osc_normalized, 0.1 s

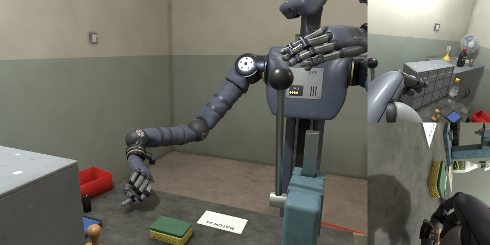R 656 -420 34, 68 -13 -72, 25 97 6, 5, tips 18 32 106, 18 61 108, 6 45 63, -10 42 57, -22 42 51. L 607 22 451, -11 -81 -57, -90 33 -29, 96, tips 15 12 123, 21 -106 124, 4 -106 125, -13 -107 122, -28 -104 102. Camera 1345 93 473, -88 -43 -23, -44 90 -1

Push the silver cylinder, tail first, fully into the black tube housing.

[0.007, -0.009, 0.042, 0.045, 0.034, -0.093, 1.00, 0.000, 0.000, 0.000, 0.000, 0.000, 0.000, 0.000, 0.000, 0.000, 0.000, 0.000, 0.000, 0.000, 0.000, 0.000, 0.000, 0.000, 0.000, 0.000, 0.000, 0.000, -1.00, 0.000, 0.000, 0.000, 0.000, 0.000, 0.000, 0.000, 0.000, 0.000, 0.000, 0.000, 0.000, 0.000, 0.000, 0.000]
